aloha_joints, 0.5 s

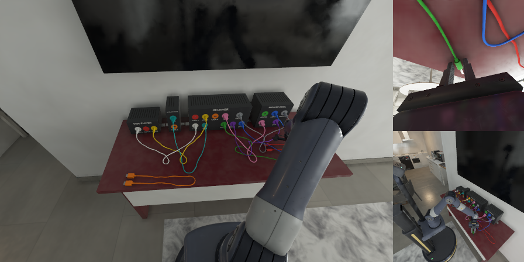R joints 38 48 83 -28 52 107, 388 -365 16, -23 -29 -93, 80 -60 -1, 24. Torso joints 403. Base. Head -6 46. Camera 21 144 676, 69 -7 -72, -10 -100 0
[0.669, 0.840, 1.456, -0.494, 0.904, 1.864, 0.22, 0.403, 0.000, 0.000, 0.000, -0.100, 0.798]

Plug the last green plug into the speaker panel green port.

[0.669, 0.845, 1.455, -0.496, 0.899, 1.867, 0.01, 0.403, 0.000, 0.000, 0.000, -0.099, 0.798]
